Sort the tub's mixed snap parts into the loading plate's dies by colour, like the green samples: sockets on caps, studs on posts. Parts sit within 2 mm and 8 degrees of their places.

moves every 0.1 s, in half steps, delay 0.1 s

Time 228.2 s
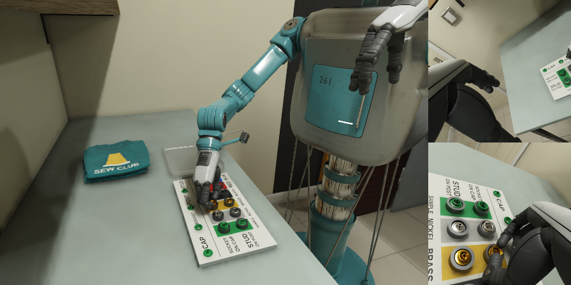C524 R499603384513599491461497408004t518532606i519559608m506543569e522557480 L568520359500600500583500556096t515512623i521394624m504394625e634506327

Rt500499500i500499500
Ri500501500
Rt500498500i500502500
Rt500497501i500503500
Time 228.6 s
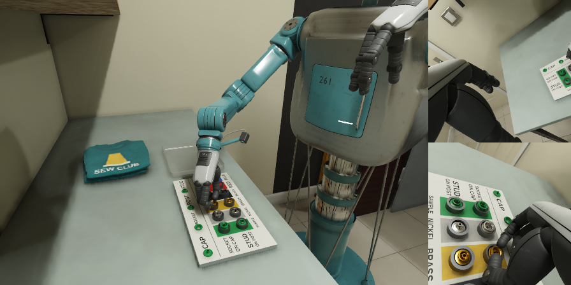C524 R499603384513599491461497408006t518531606i519560608m506543569e522557480 L568520359500600500583500556096t515512623i521394624m504394625e634506327

Rt499495501i499507500m500500501
Rt499498500i499505500m500500503
Rm500500504
hold
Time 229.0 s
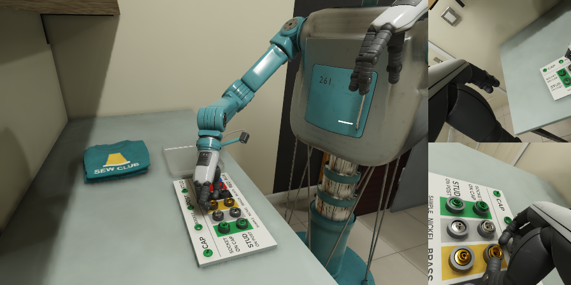C524 R499603384513599491461497408012t517527607i518566608m506543572e522557480 L568520359500600500583500556096t515512623i521394624m504394625e634506327

Rm500500502
R498494501
R499486506
R499480524501498502500
R497480554501494504500
